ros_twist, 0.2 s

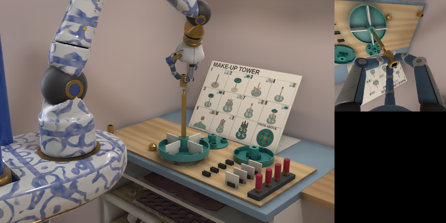R 524 94 296, 19 46 -87, 33 80 50, 19, tips 0 -13 143, 18 8 145, -17 8 145. Camera -367 -973 626, 58 76 -31, 79 -61 0

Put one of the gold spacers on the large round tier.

twist: {linear: {x: 0.002, y: -0.014, z: -0.043}, angular: {x: 0.03, y: 0.03, z: -0.09}}
gripper: {position: 0.004}
thumb: {thumb_x: 0.000, thumb_y: -0.005, thumb_z: 0.005}
index: {index_x: 0.000, index_y: 0.000, index_z: 0.000}
middle: {middle_x: 0.000, middle_y: 0.001, middle_z: 0.005}
